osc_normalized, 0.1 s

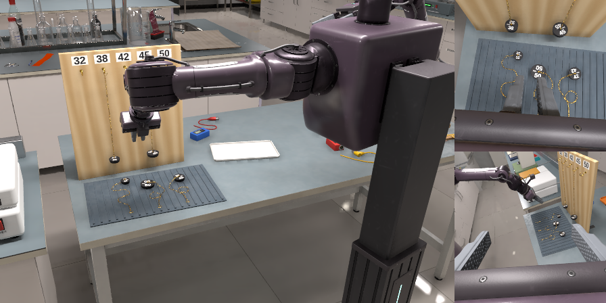R 335 -150 1383, 31 89 -34, 91 -38 -17, 110. L 562 383 1053, 57 -12 -81, -22 -98 -1, 17. Base. Camera -581 857 1617, 73 -52 -45, -57 -82 2

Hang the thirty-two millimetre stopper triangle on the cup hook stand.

[0.000, 0.000, 0.000, 0.000, 0.000, 0.000, -1.00, -0.059, 0.072, -0.139, -0.010, 0.022, -0.005, 0.69, 0.000, 0.000, 0.000]
